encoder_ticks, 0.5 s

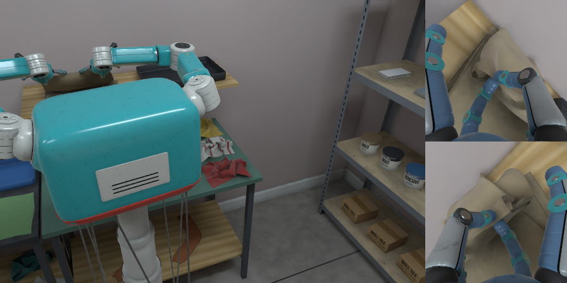R joints 86 33 -68 100 34 -90 -95, 591 -67 1286, 85 -5 -52, -52 3 -85, 0, tips 0 -9 121, 75 0 122, 0 5 119, -76 0 122. L joints 93 54 -82 108 -139 66 85, 610 148 1290, 86 -8 -51, 51 -4 86, 0, tips 0 5 120, 76 0 122, 0 -4 119, -76 0 121. Torso joints 628. Base. Camera -881 151 1858, 75 -38 -55, -45 -89 0
3032,2428,1277,3187,2430,1025,965,0,0,-9,121,75,0,122,0,5,119,-76,0,122,3108,2661,1115,3272,466,2795,3013,0,0,5,120,76,0,122,0,-4,119,-76,0,121,628,0,0,2048

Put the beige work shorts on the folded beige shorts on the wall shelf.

2999,2414,1264,3240,2436,974,1014,0,0,6,111,75,0,122,0,-13,105,-76,0,122,3073,2675,1112,3341,462,2826,3045,0,0,-7,112,76,0,122,0,15,104,-76,0,122,628,0,0,2048
